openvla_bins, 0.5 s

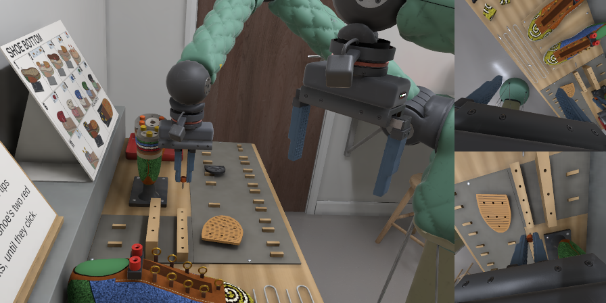R -96 53 895, -9 91 40, -99 -4 -13, 13. L 136 19 511, -9 91 39, -73 -33 59, 110. Camera 524, 10 -91 -40

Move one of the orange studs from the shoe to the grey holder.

126 158 139 128 128 128 1 128 128 128 128 128 128 255
